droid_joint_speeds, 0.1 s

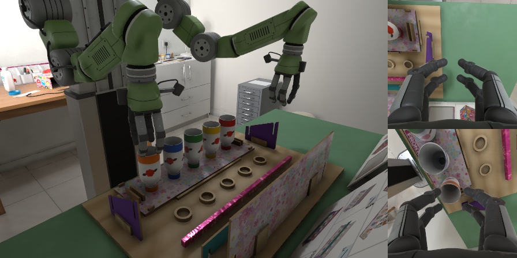R joints -4 -23 44 96 105 165 131, 390 -172 987, -3 1 -100, 93 -38 -3, 43, tips 18 -29 147, 18 30 146, -18 29 147, -18 -29 146. L joints 18 0 39 75 103 165 -4, 469 330 997, -8 0 -100, 0 100 0, 19, tips 18 18 146, 18 -17 146, -18 -18 146, -18 17 146. Torso joints 848. Base. Camera 841 -478 1257, -64 66 -40, 72 70 -1

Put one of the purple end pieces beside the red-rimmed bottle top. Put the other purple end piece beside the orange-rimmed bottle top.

[0.21, -0.14, 1.47, -1.94, 0.66, -0.73, -1.26, 0.82, 0.000, 0.021, 0.000, 0.000, -0.022, 0.000, 0.000, -0.017, 0.000, 0.000, 0.017, 0.000, -0.19, 0.12, 0.56, -1.10, -0.11, -0.01, 0.16, 0.85, 0.000, 0.000, 0.000, 0.000, 0.000, 0.000, 0.000, 0.000, 0.000, 0.000, 0.000, 0.000, 0.000, 0.000, 0.000, 0.00]
